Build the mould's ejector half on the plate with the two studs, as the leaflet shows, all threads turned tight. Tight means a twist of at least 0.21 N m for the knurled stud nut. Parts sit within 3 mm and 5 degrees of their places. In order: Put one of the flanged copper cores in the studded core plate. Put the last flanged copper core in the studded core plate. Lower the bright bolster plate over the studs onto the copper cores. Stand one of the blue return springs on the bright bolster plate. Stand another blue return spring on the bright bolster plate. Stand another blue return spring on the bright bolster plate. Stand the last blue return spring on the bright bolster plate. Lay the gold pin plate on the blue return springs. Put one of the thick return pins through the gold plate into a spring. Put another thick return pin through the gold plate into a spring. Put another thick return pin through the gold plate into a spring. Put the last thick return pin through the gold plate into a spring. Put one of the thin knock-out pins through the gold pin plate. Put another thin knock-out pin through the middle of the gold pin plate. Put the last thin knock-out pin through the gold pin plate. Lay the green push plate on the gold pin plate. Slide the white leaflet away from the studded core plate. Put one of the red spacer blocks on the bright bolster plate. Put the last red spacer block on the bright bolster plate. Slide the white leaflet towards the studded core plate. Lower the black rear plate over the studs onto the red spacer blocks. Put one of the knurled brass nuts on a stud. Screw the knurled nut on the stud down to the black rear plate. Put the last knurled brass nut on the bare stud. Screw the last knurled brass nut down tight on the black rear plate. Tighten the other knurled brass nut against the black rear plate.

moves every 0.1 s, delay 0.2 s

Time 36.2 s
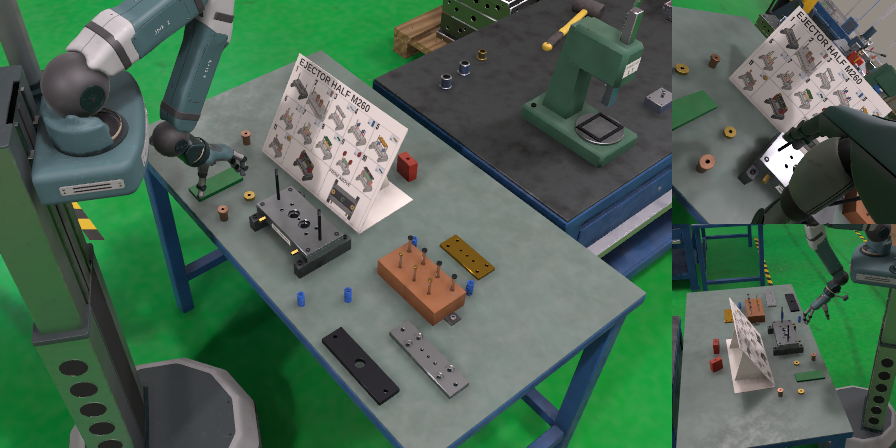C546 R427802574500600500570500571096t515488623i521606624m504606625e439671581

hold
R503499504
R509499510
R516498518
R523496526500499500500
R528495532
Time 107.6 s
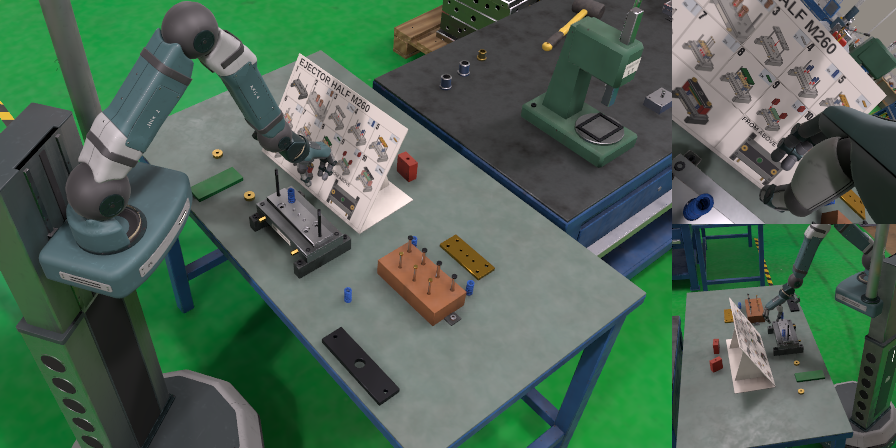C546 R485812587501600501579499561028t515526625i524568626m507569626e433681541

R552506484500508500500
R552505481500508499500
R551505480500508499500
R550505478500507500500
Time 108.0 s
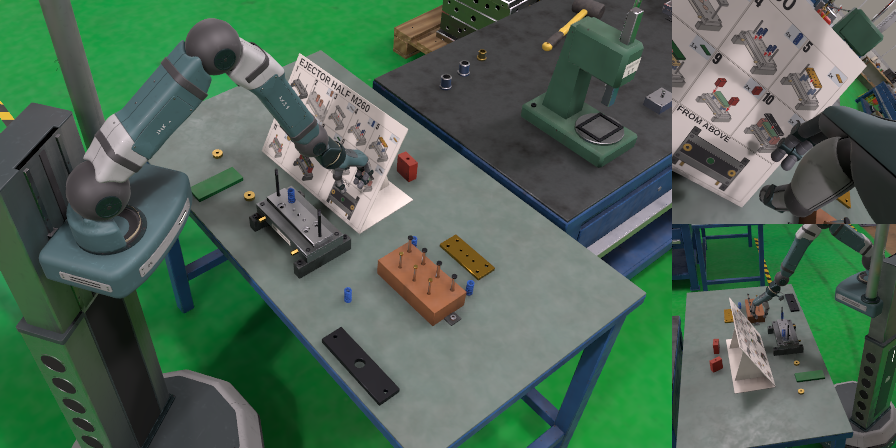C546 R507815582500600501586500552028t515526625i524568626m507569626e443689539

R548506476500507500500
R545510475500507500500
R541515476500506499500
R533525480500505499500
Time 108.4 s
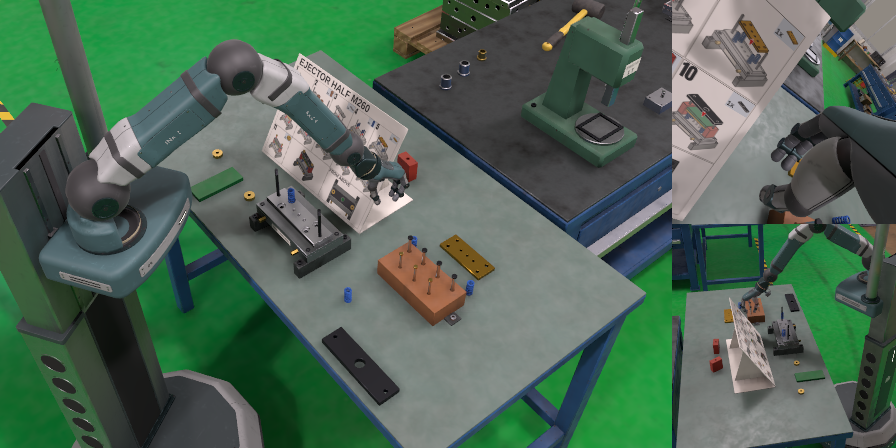C546 R527817574500600500591500542028t515526625i524568626m507569626e452697534

R524533485500504499500
R513533490
R505526495
R501514498
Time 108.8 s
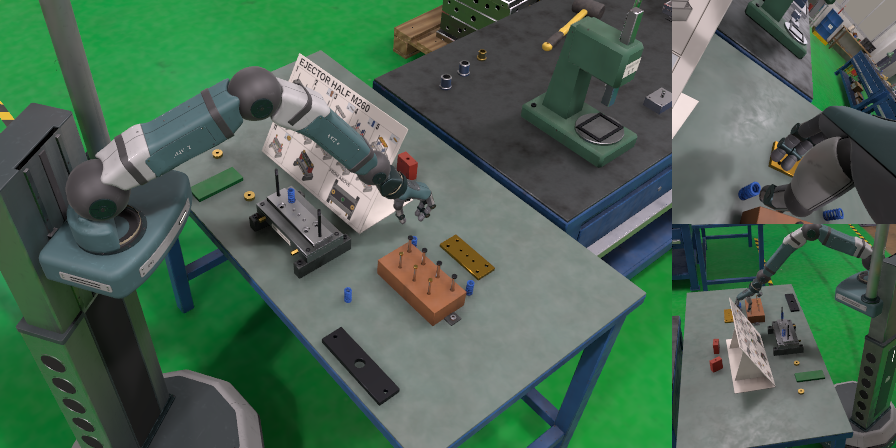C546 R542827566500600500594500535028t515526625i524568626m507569626e460709531

hold
R500500500500500500500
hold
hold
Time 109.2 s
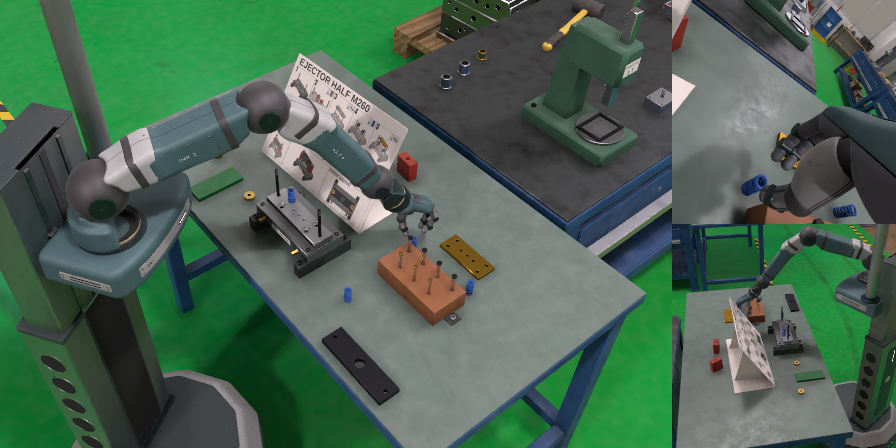C546 R543834565500600500594500534028t515526625i524568626m507569626e462715531

R500507500
R500514500
R500518500
R500518500
R500511500
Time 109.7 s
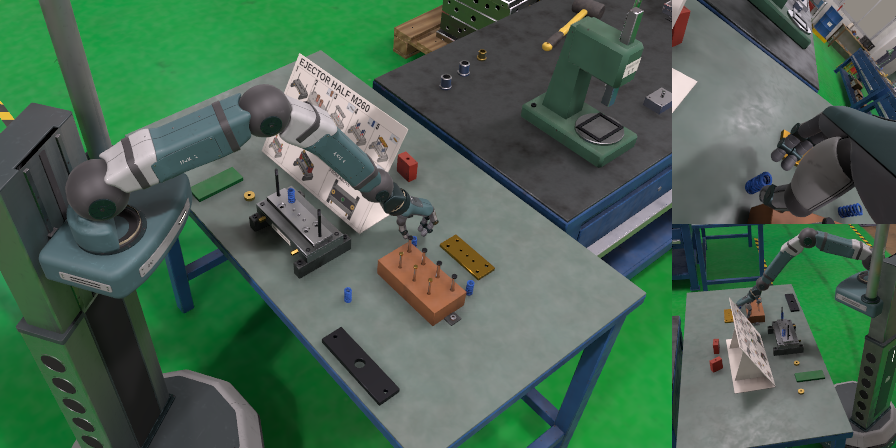C546 R543837565500600500594500534028t515526625i524568626m507569626e462718532

hold
hold
Rt500506500i500494500m500494500
R500500500
Ri500494500m500494500
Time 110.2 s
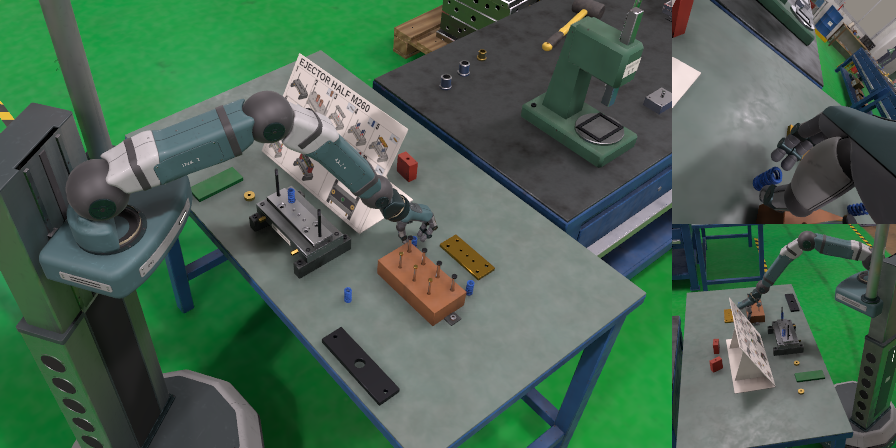C546 R543841565500600500594500534028t515526625i524568626m507569626e463722532

Rt500505500i500494500m500494500
Rt500505500i500494500m500494500
Rt500505500i500494500m500494500
Rt500503499i499498499m499498499
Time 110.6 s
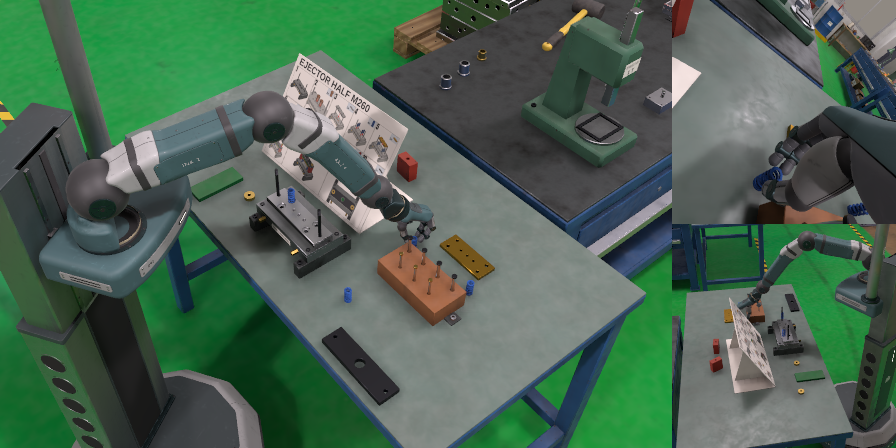C546 R543841565500600500594500534014t515532625i524561626m507561626e463722532

Rt501507498i499497499m499497498
R500499500t501510496i499497498m499496497
R500492500t501509497
R499483500t500509497i499495498m500495498
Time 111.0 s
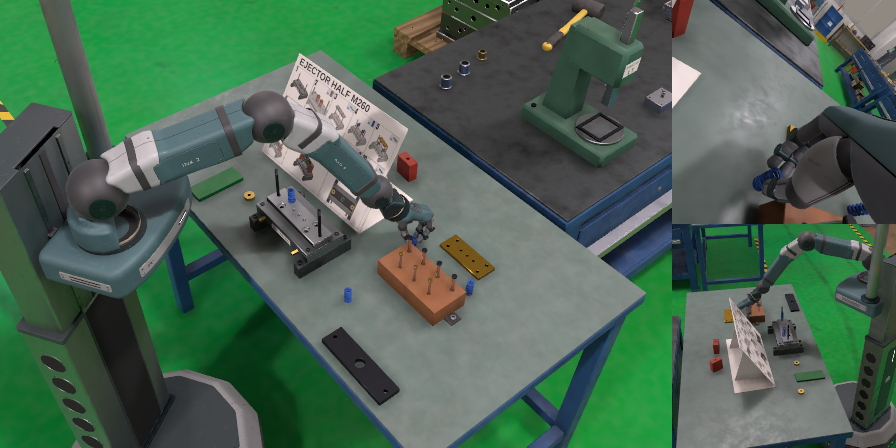C546 R543841565500600500594500534011t515533625i524558626m506559626e463722532

R494471503500499500500t500508498
R487464506500498500500
R477467512500497500500
R467475517500495501500
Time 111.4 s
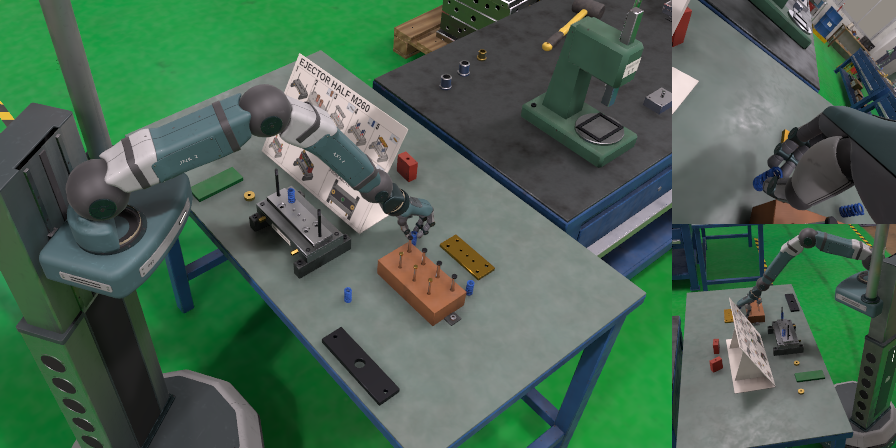C546 R542835566500600500594500535009t516534624i524558625m506558625e462716532

R458481521500494501500
R452484522500493500500
R448485520500492500500
R447486519500492501500
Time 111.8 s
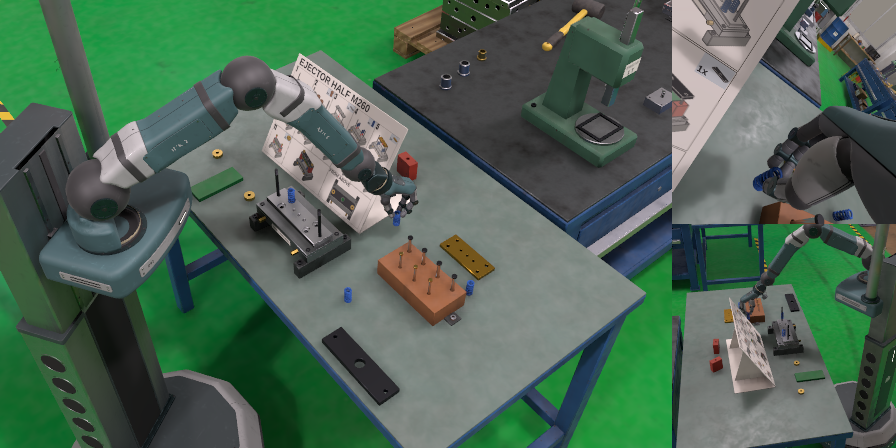C546 R530823572500600500591500541009t516534624i524558625m506558625e455702534

R446485517500492501500
R446485515500492501500
R445485513500492501500t499509498
R445485511500492501500
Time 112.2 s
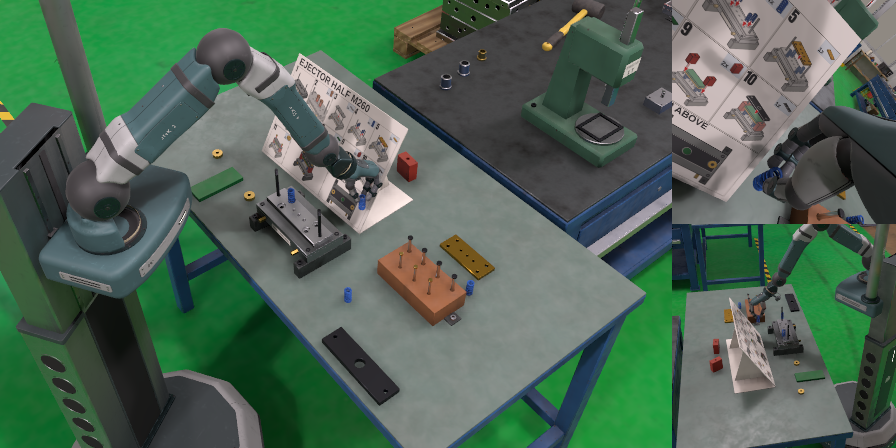C546 R508817579501600500586499550009t516534624i524557625m506558625e445690538

R444484508500492501500
R444485506500492501500
R446487503500492500500
R450493501500492500500
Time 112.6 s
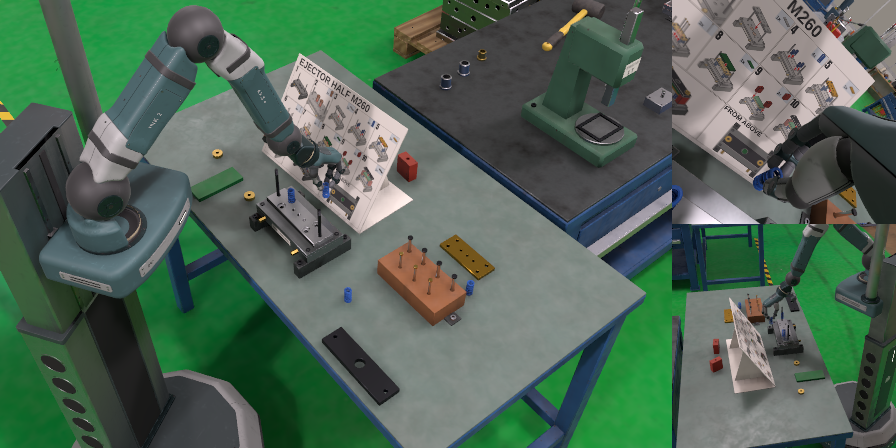C546 R486811583501600500580500560009t515534625i524557625m506558626e433680539

R458508500500493501500
R468524500500495501500
R482529500
R493525501
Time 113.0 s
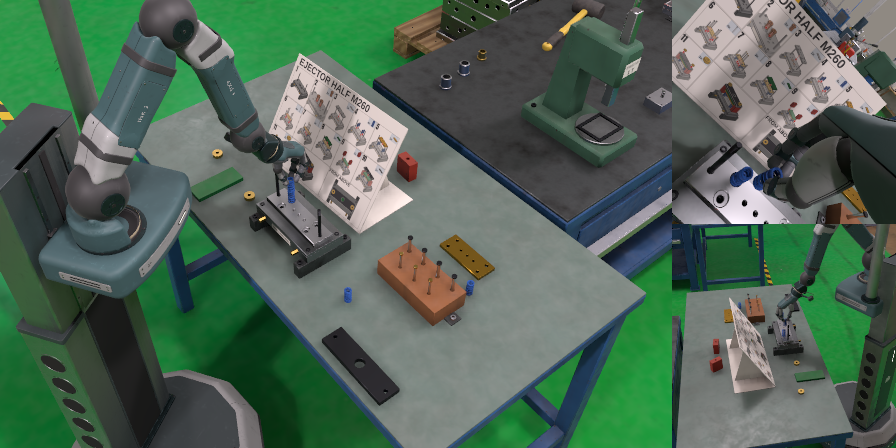C546 R466809583501600500573499568009t515534625i524557625m506558626e424674539

R497515500
hold
hold
hold
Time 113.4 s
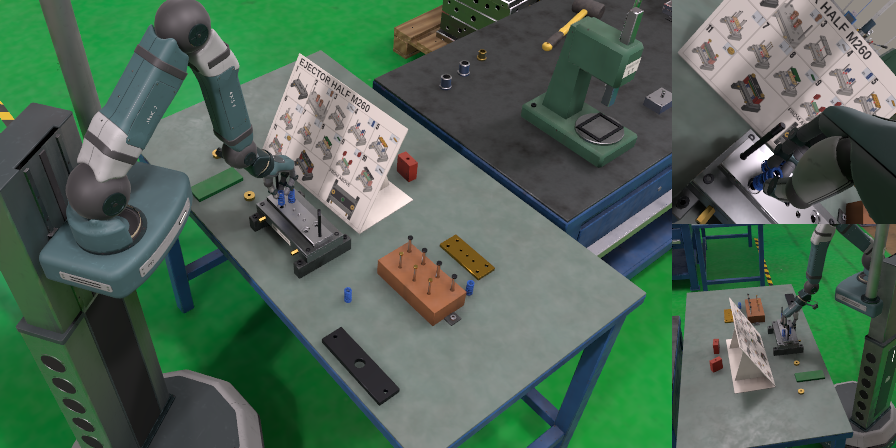C546 R461819583500600500571500570009t515534625i524557625m506558626e428680545

R500501501499498500500
R500504501498496499500
R500505501498497499500
R500505500t499507498i499497500m500496499
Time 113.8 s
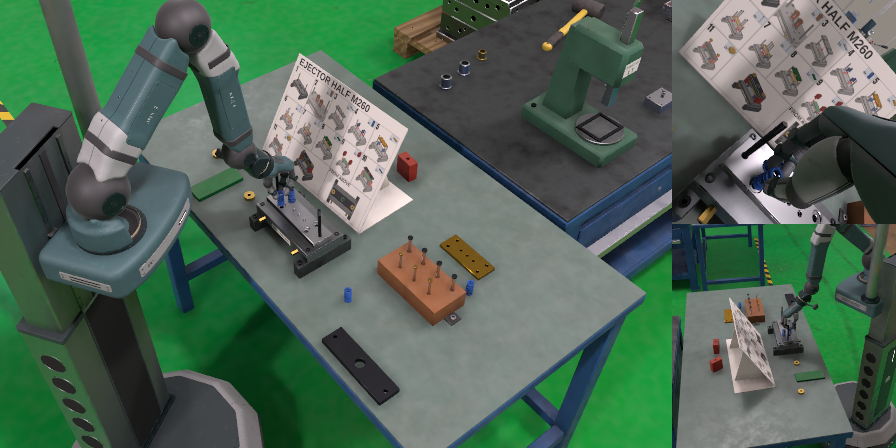C546 R461819583500600500571500571009t515534625i524557625m506558626e428681546

R499503499t500502500i500499500m500499500
Rt500499500i500501500m500501500
Rt500497500i500503500m500503500
Rt500496500i500504500m500505500
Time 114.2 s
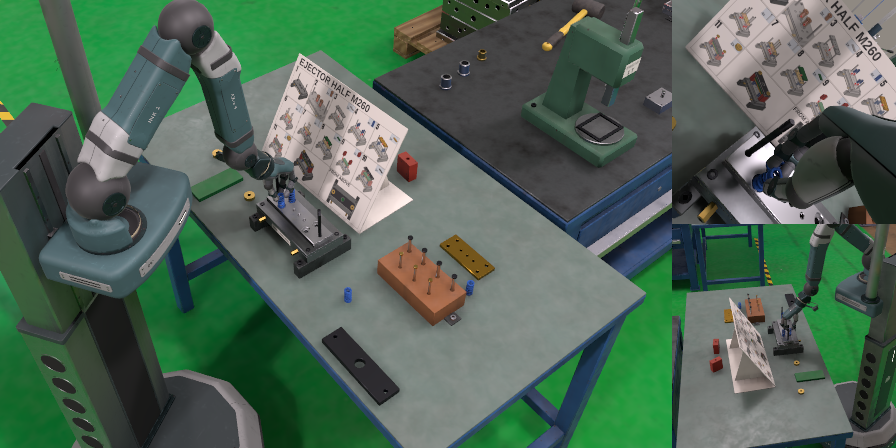C546 R461821583501600498569501573010t515533625i524558626m506558626e429682547

Rm500504500
Rt500499499
Rm500503500
R500499500
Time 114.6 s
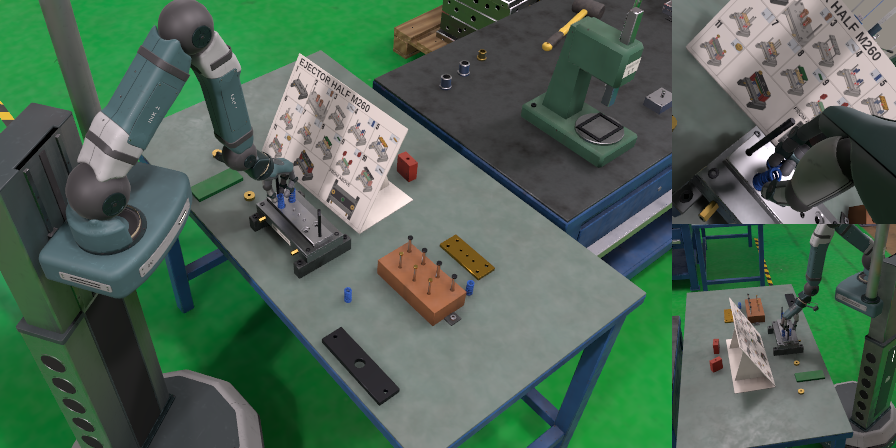C546 R461821583501600498569500572017t515529625i524561626m506561625e429682547

R500491500m500503501
R500480500t500500501
R503467497500501500500i500501499m500500501
R508460493500503500500t500501500m500499499
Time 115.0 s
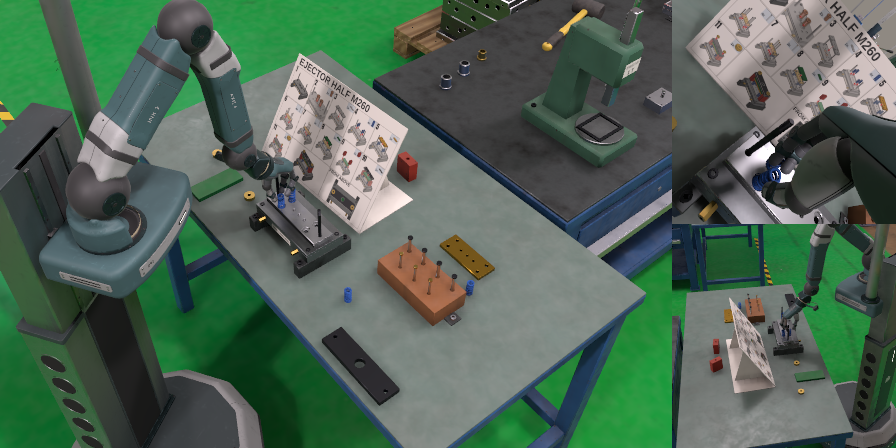C546 R461820583501600498569501572019t515529624i524562626m506564625e428681546

R518464485500506500500i500501500m500499499
R527474477500510500500t500496499i500506500m500504499
R535487470500512500500t500495500
R538497465500513500500
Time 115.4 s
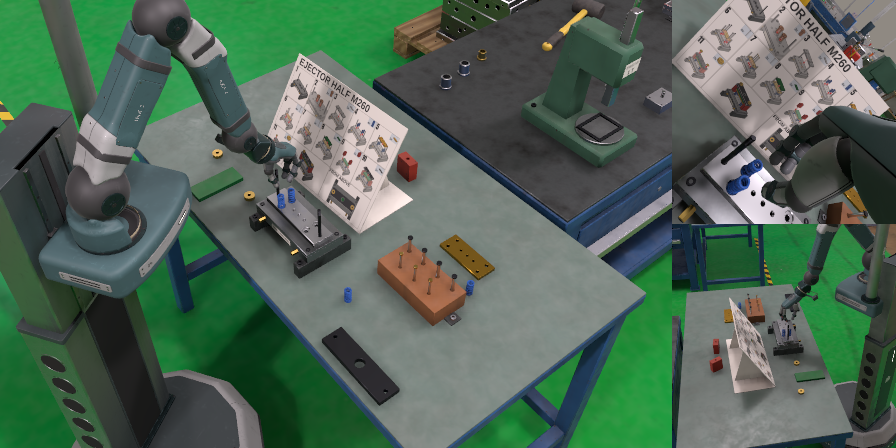C546 R464805580501600498572500569018t515530625i524563625m506563625e421671536

R537502460500514500500
R536503457500515500500
R534503455500514500500
R532503453500514500500
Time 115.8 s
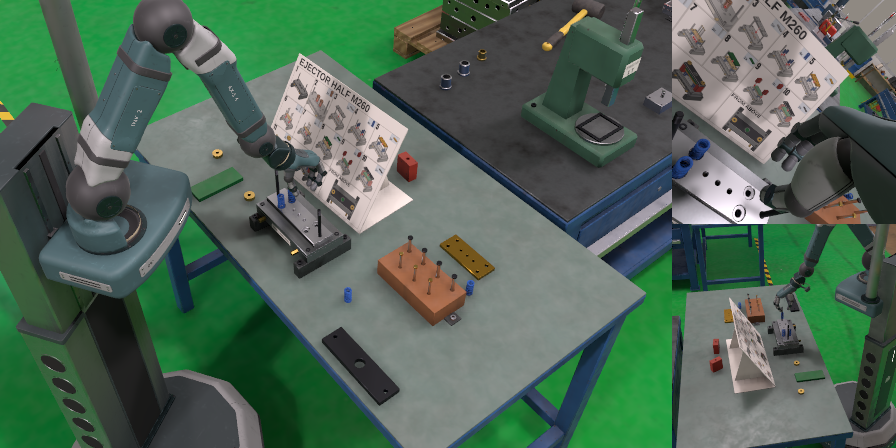C546 R478802567500600499583500555028t515525624i524568625m506568625e425670528

R529504451500514500500
R527506451500514499500
R524513452500513499500
R521521454500512500500
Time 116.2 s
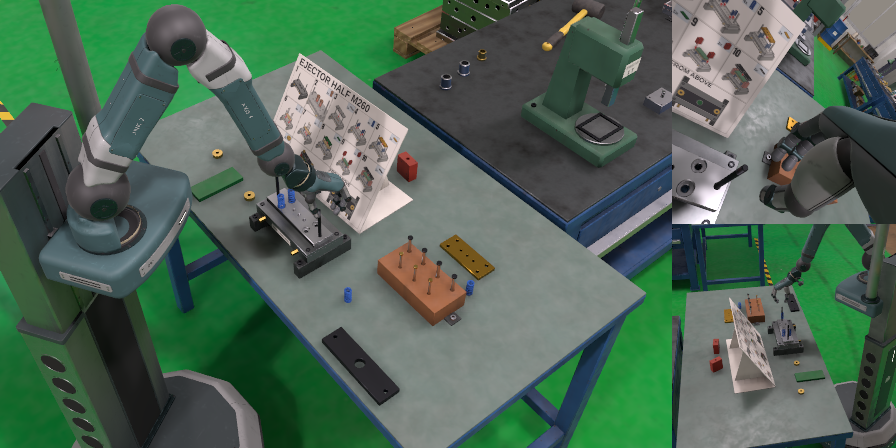C546 R491804549499600499593501537028t515525624i524568625m506568625e431671521

R516532460500510500500
R512540467500508499500
R507547477500506499500
R504547485
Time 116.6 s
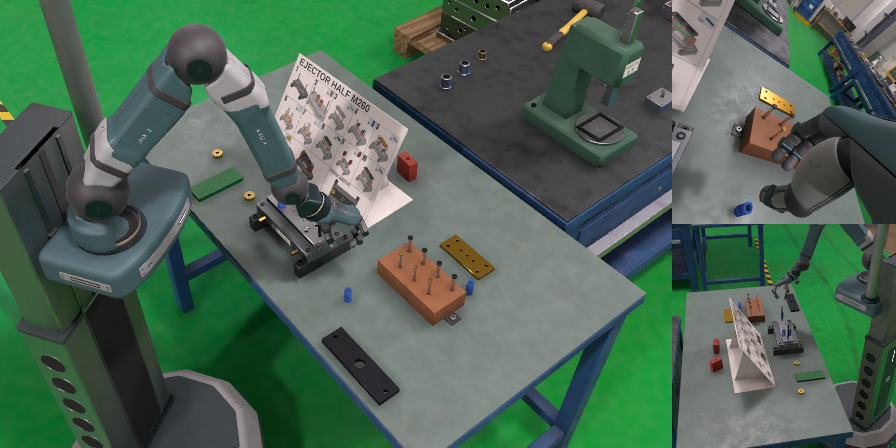C546 R500812532499600500598501521028t515525624i524568625m506568625e441677515

R502539493
R500528497
R499514499500500500500
R499505499
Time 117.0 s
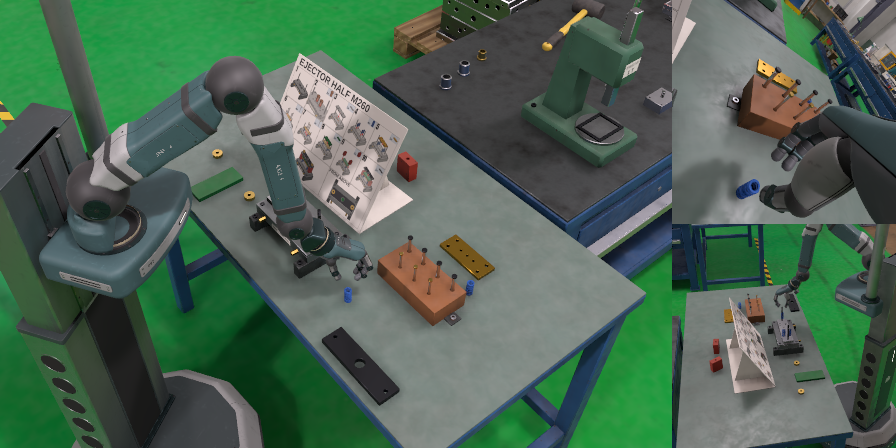C546 R502830525500600500599500515028t515525624i524568625m506568625e454692514

hold
hold
R500506500
R500513500
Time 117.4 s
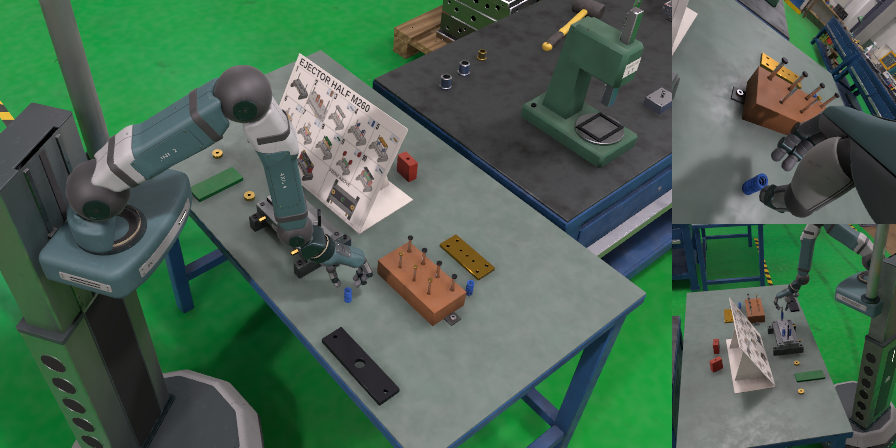C546 R502834525500600500599500515028t515525624i524568625m506568625e456695514

R500518500
R501517500
R500511500
hold
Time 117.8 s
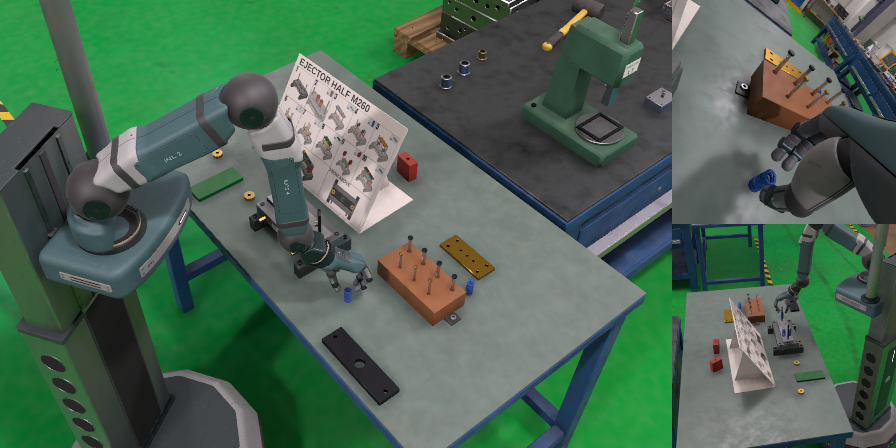C546 R502839525500600500599500515028t515525624i524568625m506568625e459699514

R500500500
R500500500t500507500i500497501m500496501
hold
Rt500506500i500495500m500495500
Rt500505500i500493500m500494500
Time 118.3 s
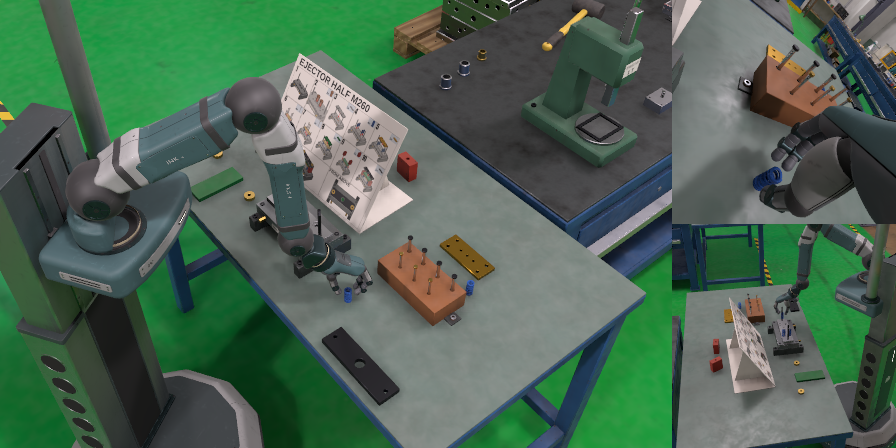C546 R502841525500600500599500515026t515527625i524568625m506567625e460702515

Rt500505500i500494500m500494500
Rt500505500i500494500m500494500
Rt500502499i499498499m500498499
Rt501506498i499497499m500498498
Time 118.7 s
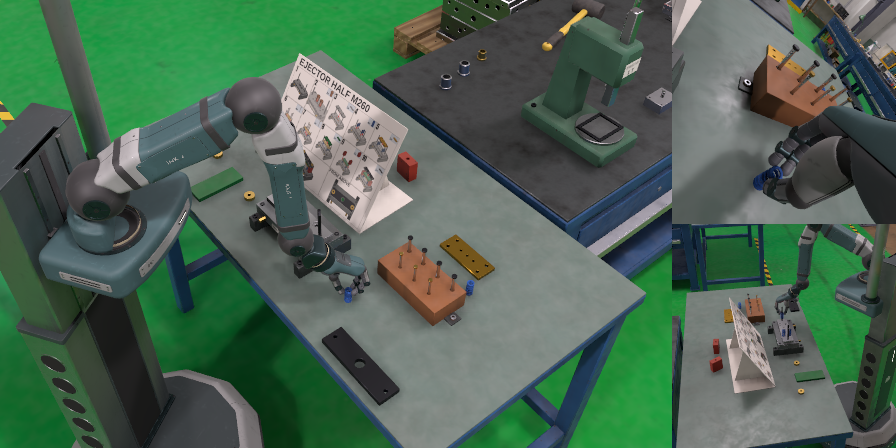C546 R502841525500600500599500515012t515533625i524561626m506561626e460702515

Rt501510497i499496499m500497498
hold
R500498500i499495498m500496498
R500492500
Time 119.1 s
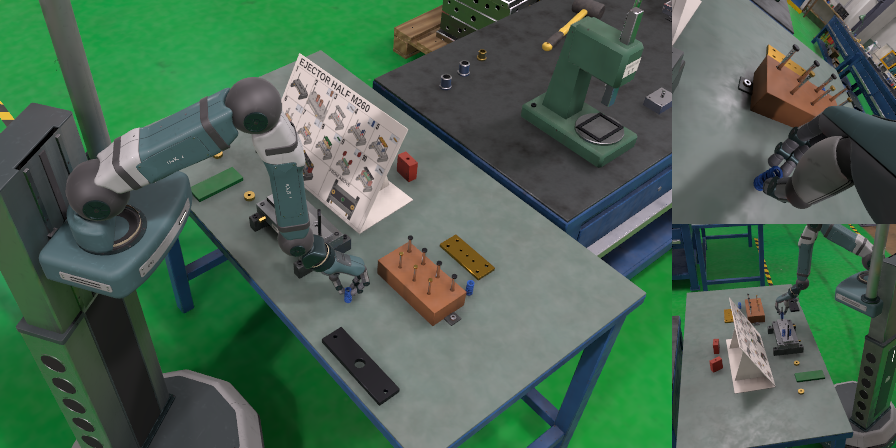C546 R502841525500600500599500515010t515534625i524560626m506559625e460702515

R500483500
R499469501
R499456503500499500500
R498449508500498500500
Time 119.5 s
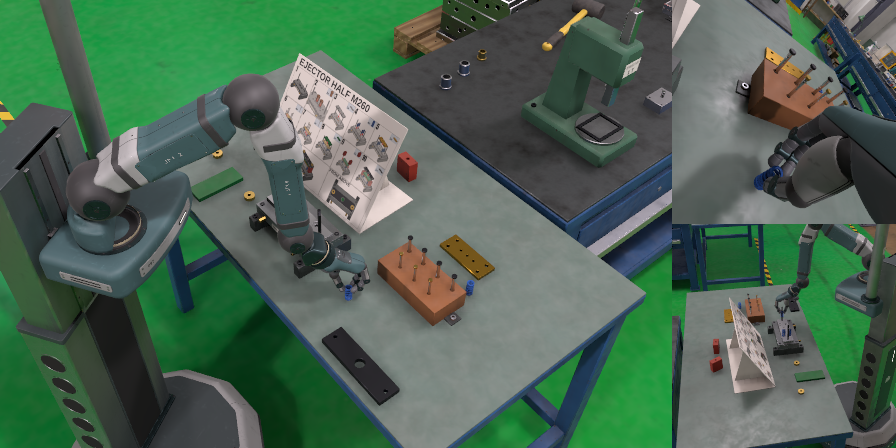C546 R502838525500600500599500515009t515535625i524559625m506559625e459699515

R496447514500497500500
R494448521500495500500
R492451528500493501500
R489456534500491501500
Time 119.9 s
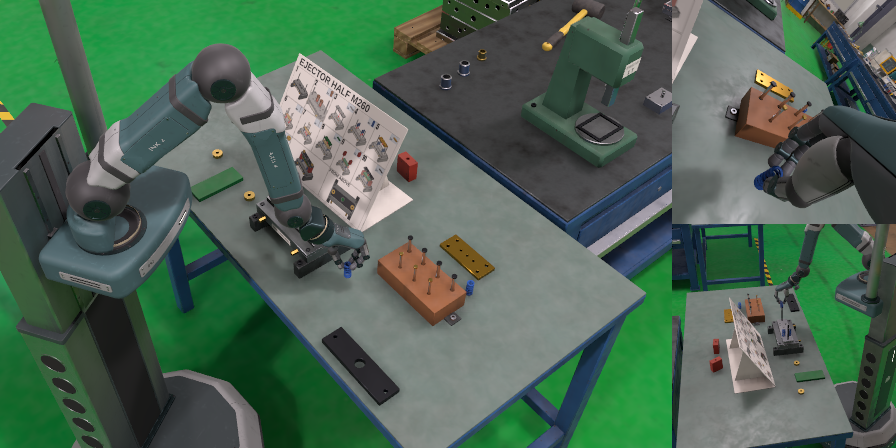C546 R501818528500600500598500518009t515535625i524559625m506559625e446682514

R486461539500490501500
R483467543500489500500
R480473546500488500500
R477485548500488501500
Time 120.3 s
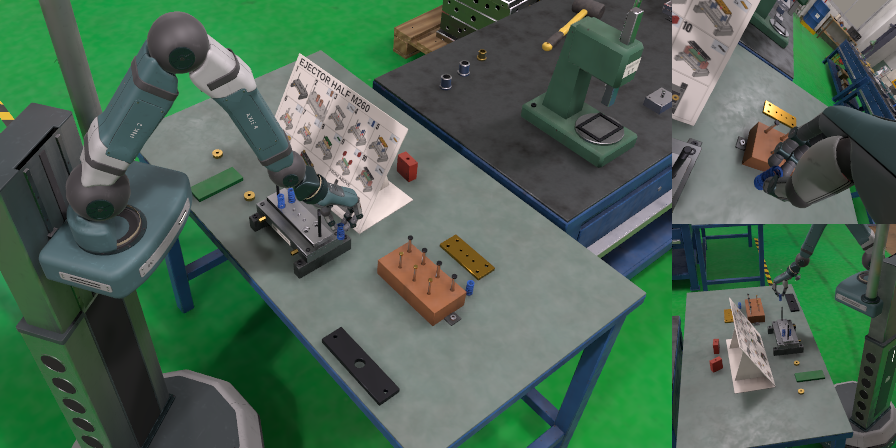C546 R497800541500600500596500529009t515535625i524559625m506559625e430670517

R475499548501488501500
R478520540501490500500
R483539528500492500500
R489551516
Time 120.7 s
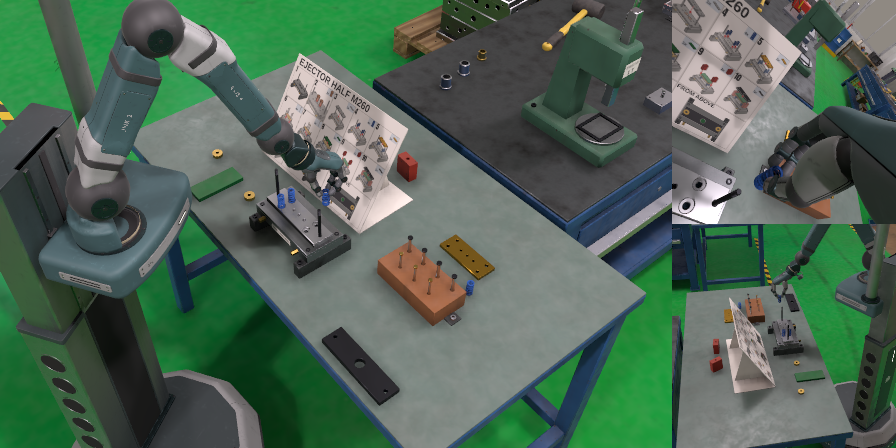C546 R488793559500600499589501545009t515535625i524559625m506559625e422666522

R495551508t499508497i499496499m500497499
R498541503501500500500
R498528501
R499514500
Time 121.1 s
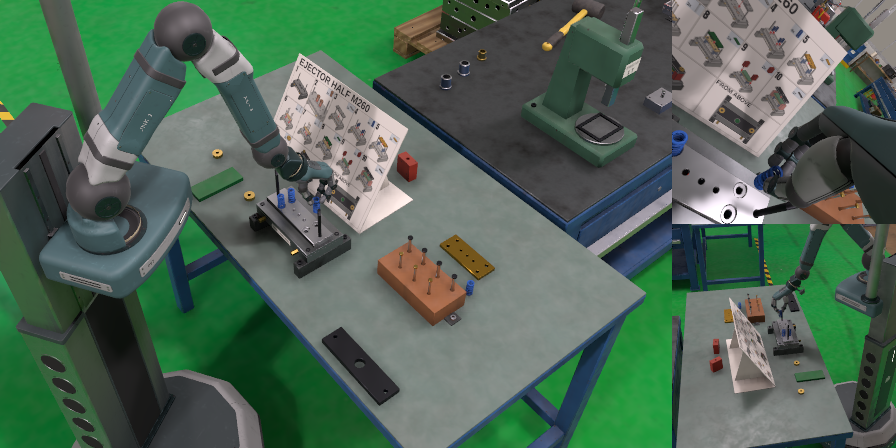C546 R483811567499600499586501552009t515535624i524559625m506559625e433676532

hold
hold
hold
hold
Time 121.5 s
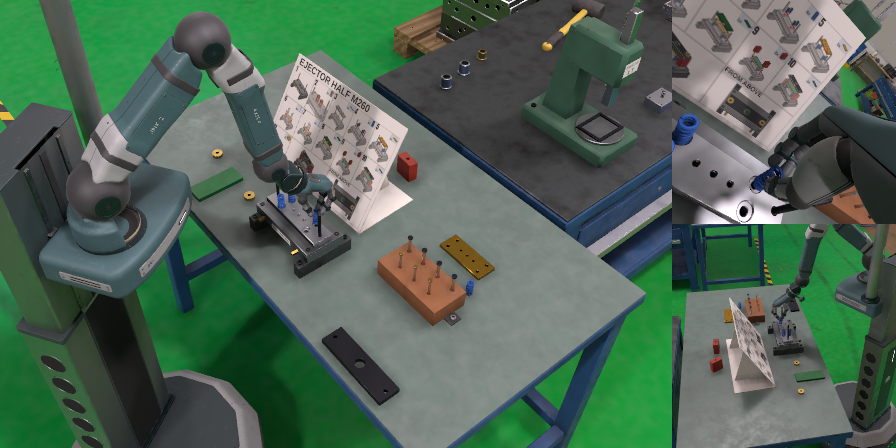C546 R483819567499600500586501551010t515535624i524560626m506559625e438682535

R499502499502501498500
R498505499504503497500
R499506499
R499505499t500506498i499497499m500497499
R500503500t500502500i500499500m500499500
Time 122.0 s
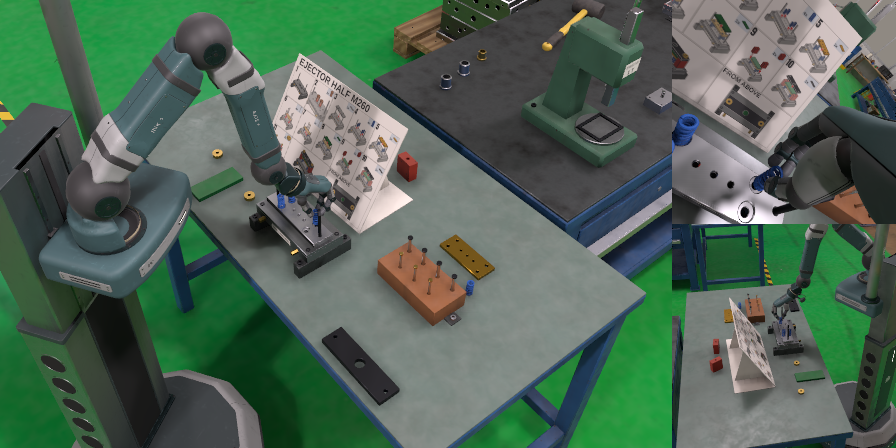C546 R483820567502600503587497550010t515535624i524559626m506559625e439683536

R500501500t500499500i500501500m500501500
Rt500497500i500503500m500503500
Rt500495500i500505500m500505500
Rt500494500i500506500m500506500
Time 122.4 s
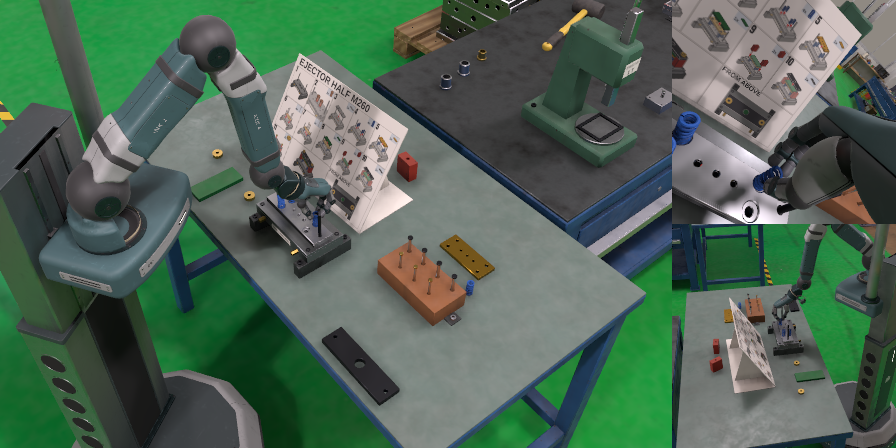C546 R483821567502600504587496549012t515534624i524560626m506560626e440684536

R500500500m500504500
Ri500502500
hold
hold
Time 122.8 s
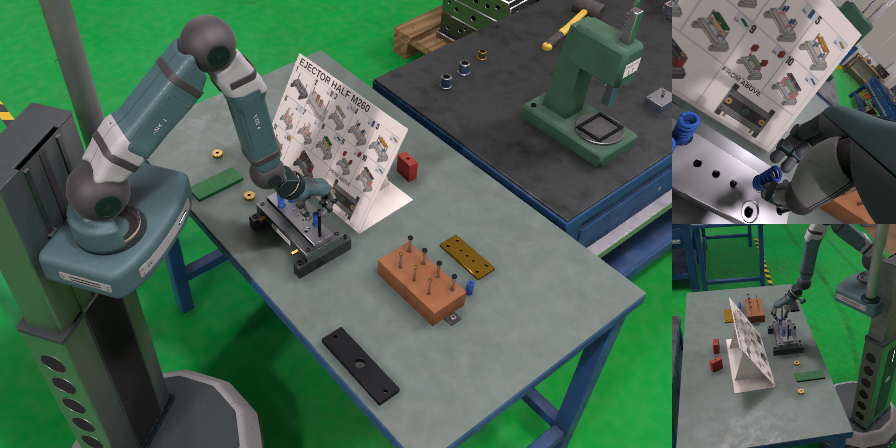C546 R483821567502600504587496549023t515528624i524566626m506566626e440684536

R500490500
R501479500
R505466499501501500500
R513460499501503500500
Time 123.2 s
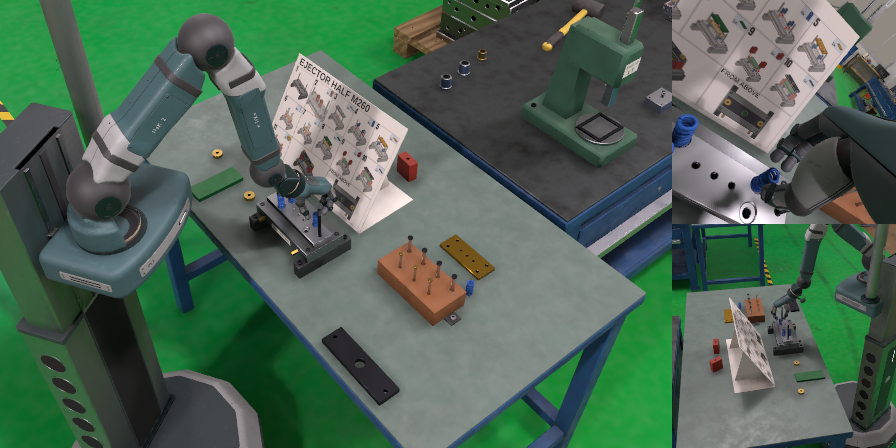C546 R483819567502600504587496549025t515527624i524567626m506567626e439683536

R528468498500505501500
R542483496500507502500t501498500i500501500m500502500
R550499493500508503500
R554509491500509503500
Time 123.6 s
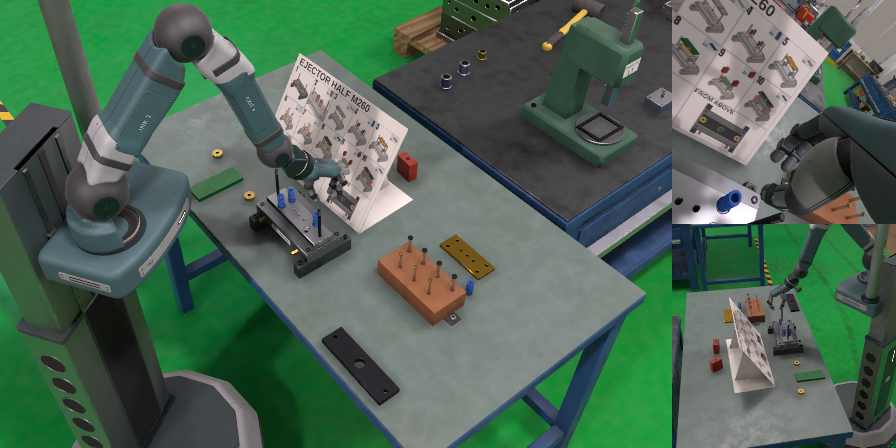C546 R491805566501600504589497545025t515527624i524567626m506567626e432675530

R554513487500509502500
R554513485500509502500
R554513482500509502500
R554514480500509502500
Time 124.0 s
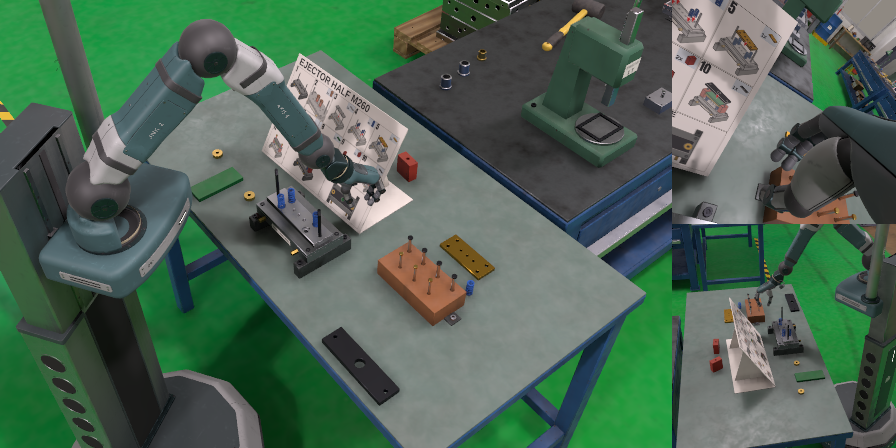C546 R512808563497600504594501533028t515525624i524568626m506568626e441681528

R553514477500509502500
R552513476501508501500
R551512474501508501500
R550512472501508501500
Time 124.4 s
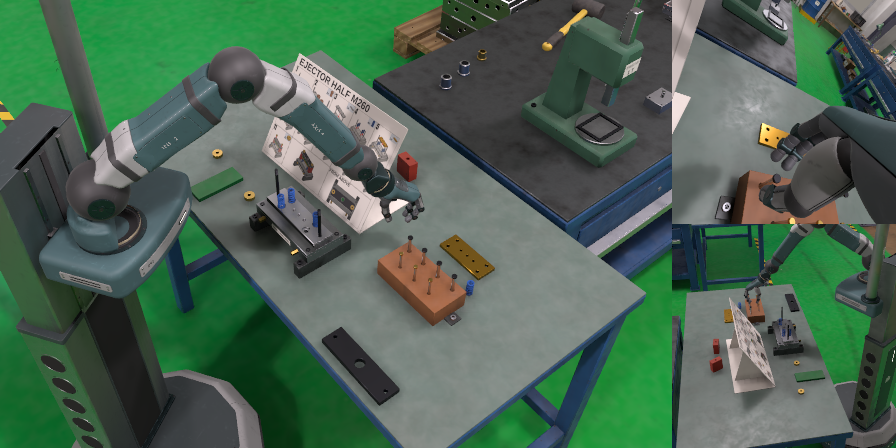C546 R534814555494600505598505521028t515525624i524568626m506569626e452693525

R550513470501509502500
R548513468501508502500
R545512467501508501500
R542513468501507501500
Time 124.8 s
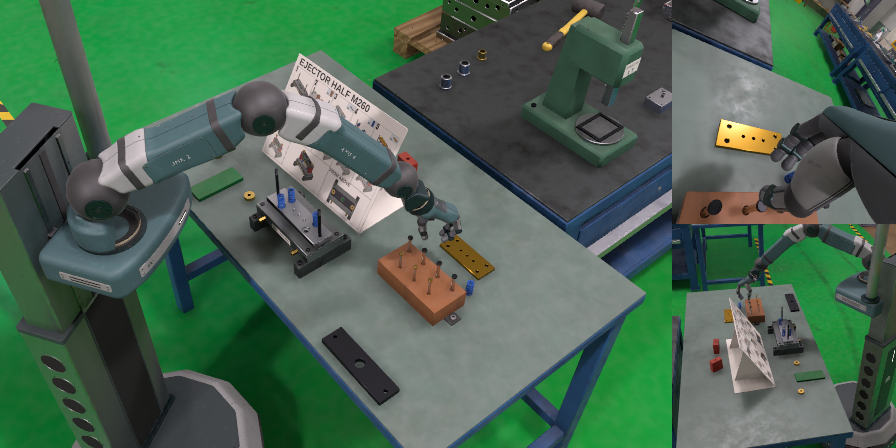C546 R555819544491599507599508509028t515525624i524568626m506569626e462708521

R536519472501506501500
R528526477500505500500
R516528486
R507525493500501499500
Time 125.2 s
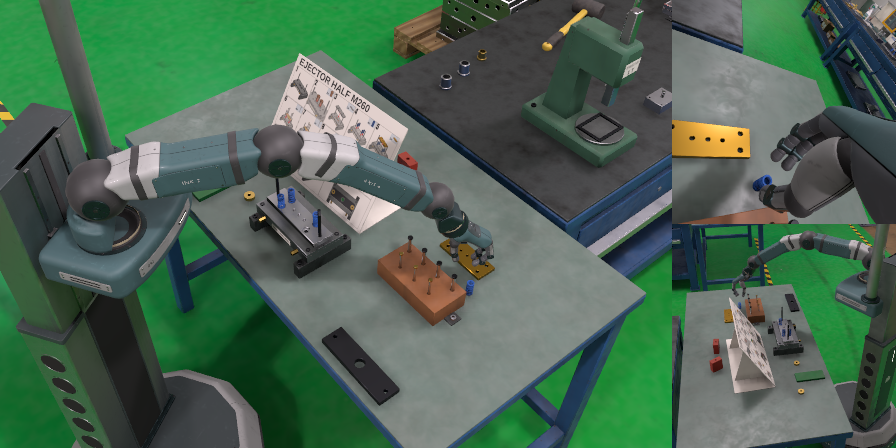C546 R571826533489599509599511500028t515525624i524568626m506569626e469728515

R502515498
hold
hold
hold
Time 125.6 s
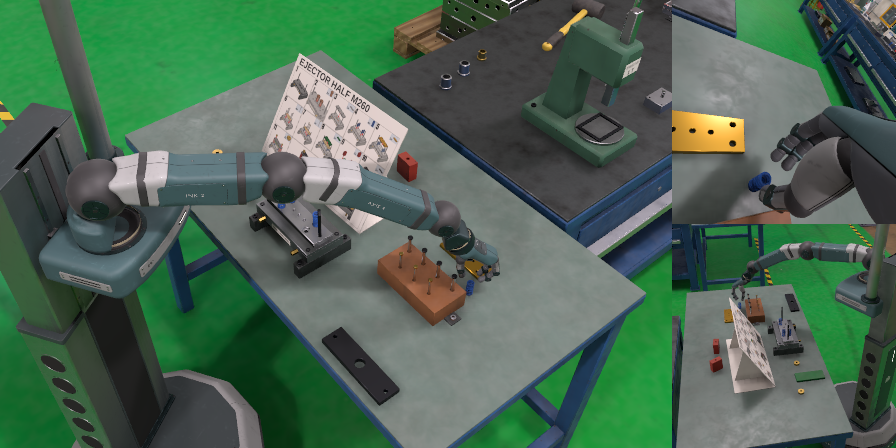C546 R574834530490599509599510498028t515525624i524568626m506569626e470743513

R500506500
R501513501
R500519501
R500518500
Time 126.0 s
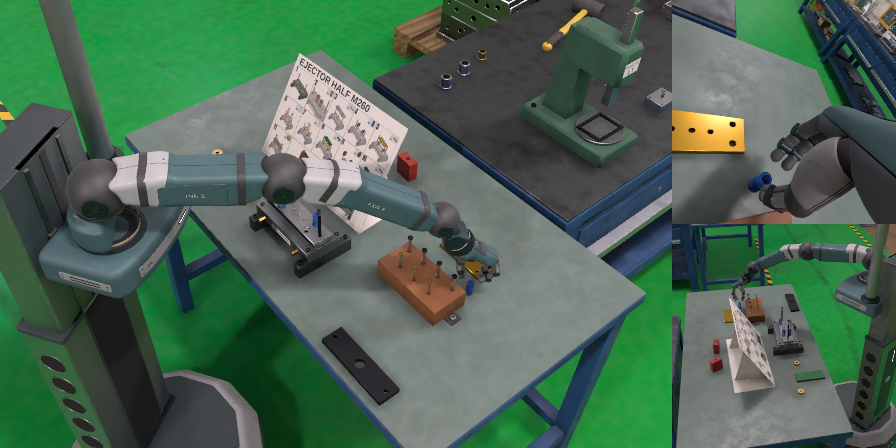C546 R574836530490599509599510498028t515525624i524568626m506569626e470743513

R499512500
hold
hold
R500500500t500505500i500493500m500494500
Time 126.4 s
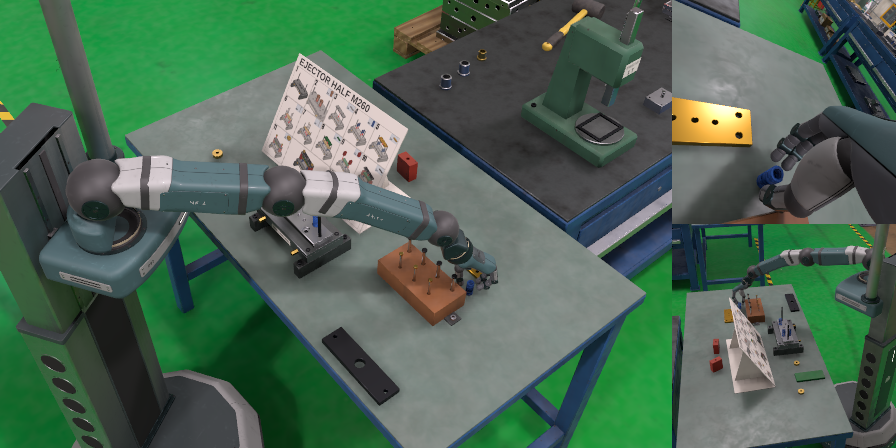C546 R574842530490599509599510498028t515525624i524568626m506569626e470752513

hold
Rt500505500i499493499m500494499
Rt500504500i499493499m500494499
Rt500504500i500494500m500495500
Rt500504500m500496500
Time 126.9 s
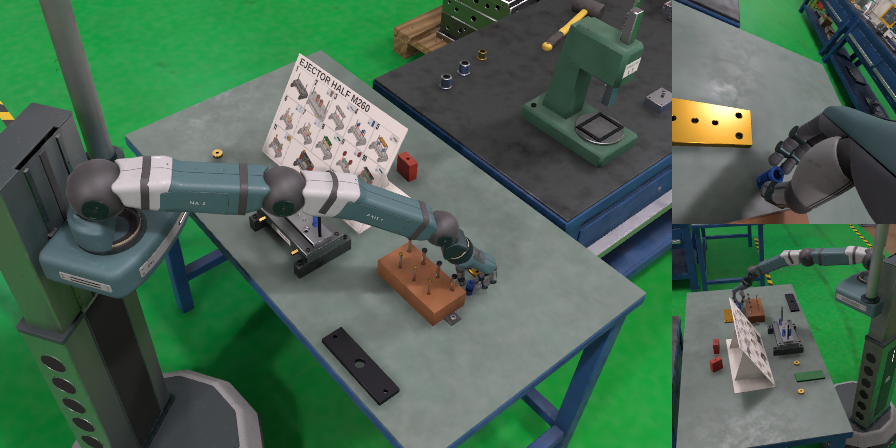C546 R574842530490599509599510498017t516530624i524561626m506563625e470752513

Rt500502499i500500499m500500499
Rt500506498i499499499m500499499
R500499500t500508497i499498498m500498498
R500492500t500507498i499497499m500497499
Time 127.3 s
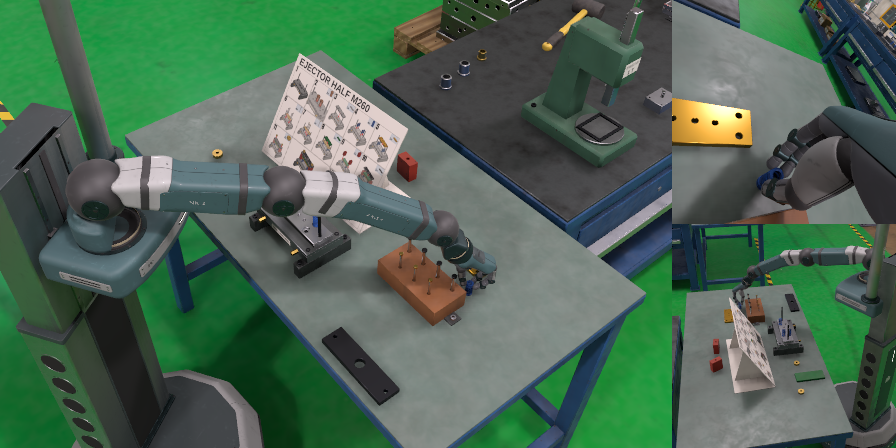C546 R574842530490599509599510498011t516531625i524557626m506559625e470752513

R500483500i499496499m500496499
R499468501
R496458503
R490451507500499500500
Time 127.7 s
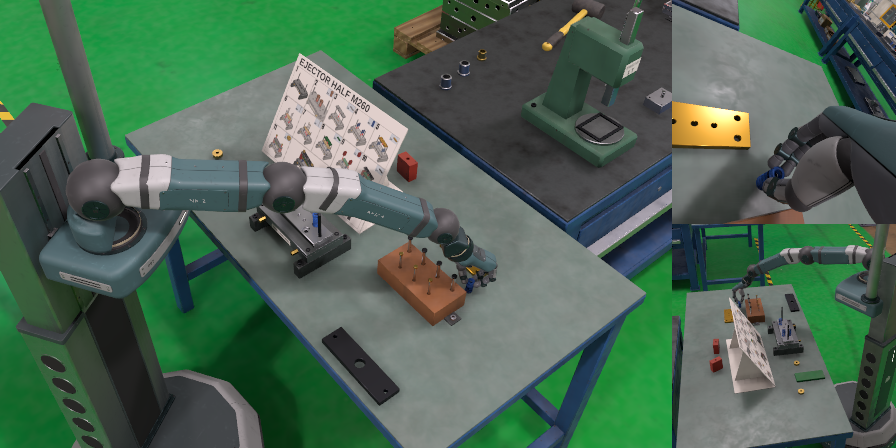C546 R574839530490599509599510498010t516534624i524557625m507560625e470748513

R484451511500498501500
R478454516500497501500
R472459519500496501500
R465466522500495501500
